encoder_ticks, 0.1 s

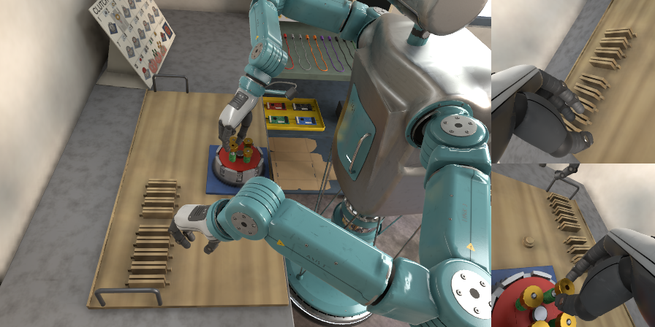R joints 110 18 -100 110 64 -57 62, 468 58 977, 2 3 -100, 75 66 4, 10, tips 14 29 124, 15 64 126, 6 44 66. L joints 83 71 -68 104 82 -61 6, 539 338 975, 0 1 -100, -90 44 0, 25, tips 15 -27 124, 24 -67 125, 6 -67 125. Torso joints 261. Base. Camera 508 676 1552, -8 -69 -72, -100 4 8
3304,2248,911,3294,2774,1402,2754,10,14,29,124,15,64,126,6,44,66,2994,2852,1277,3228,2980,1351,2118,25,15,-27,124,24,-67,125,6,-67,125,261,0,0,2048

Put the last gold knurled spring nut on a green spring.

3304,2248,904,3298,2768,1406,2761,0,14,34,122,16,59,125,6,44,66,2994,2852,1277,3228,2980,1351,2118,26,15,-26,124,24,-67,125,6,-66,125,261,0,0,2048
